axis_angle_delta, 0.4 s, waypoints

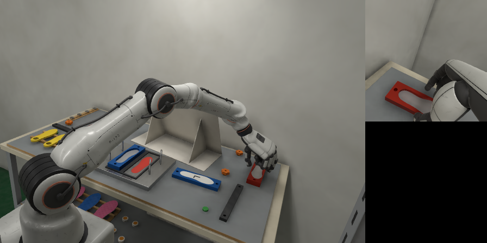R 786 -427 58, 24 -3 -97, 0 -100 3, 41, tips 21 23 177, 21 110 178, 9 62 106, -14 57 93, -30 56 84. Base. Camera -344 -496 683, 85 34 -39, 42 -90 11

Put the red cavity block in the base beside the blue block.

position: 0.1 0.0 -1.9; gripper: 4.1; thumb: 0.0 -0.1 0.0; index: 0.0 0.1 0.0; middle: 0.0 0.0 0.0; ring: 0.0 0.0 0.0; little: 0.0 0.0 0.0
base: 0.0 0.0 0.0
